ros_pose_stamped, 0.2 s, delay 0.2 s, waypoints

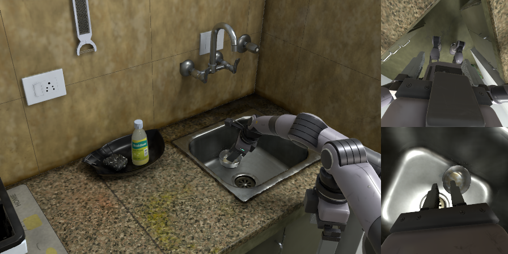R 521 -563 800, 39 -26 -88, -16 -96 21, 29. L 326 86 1105, 0 0 -100, 0 -100 0, 94. Camera 519 683 1745, 11 -83 -55, -99 -14 2
right_pose: {position: {x: 0.5211, y: -0.5630, z: 0.7997}, orientation: {x: 0.968, y: -0.057, z: 0.210, w: 0.121}}
right_gripper: {position: 0.0295}
left_pose: {position: {x: 0.3259, y: 0.0860, z: 1.1047}, orientation: {x: 1.000, y: 0.000, z: 0.000, w: 0.001}}
left_gripper: {position: 0.0940}

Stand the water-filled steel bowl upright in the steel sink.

right_pose: {position: {x: 0.5216, y: -0.5626, z: 0.8001}, orientation: {x: 0.967, y: -0.058, z: 0.214, w: 0.122}}
left_pose: {position: {x: 0.3265, y: 0.0860, z: 1.1044}, orientation: {x: 1.000, y: 0.000, z: 0.000, w: 0.001}}
